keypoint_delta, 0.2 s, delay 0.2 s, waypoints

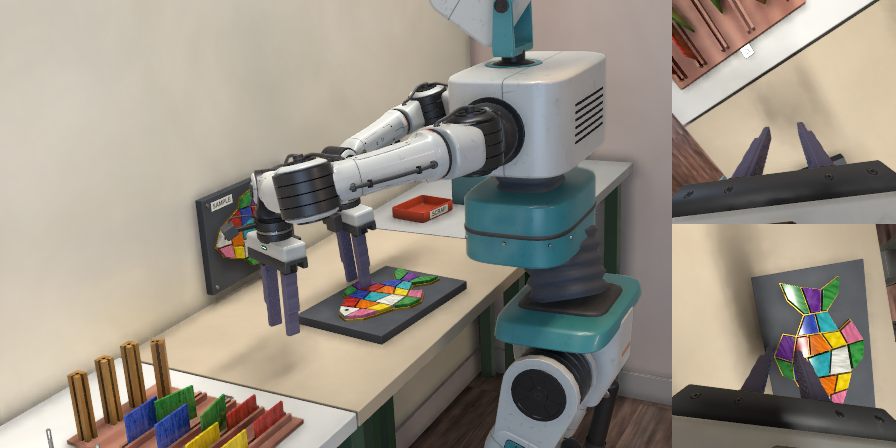R -7 703 1843, 9 99 6, 57 0 -82, 39. L -147 676 1569, 0 100 0, -58 0 81, 49. Base. Camera 751, -2 30 95, 100 8 0

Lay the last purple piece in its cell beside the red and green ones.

R528477541504500499489500490 L500500500 B500500500
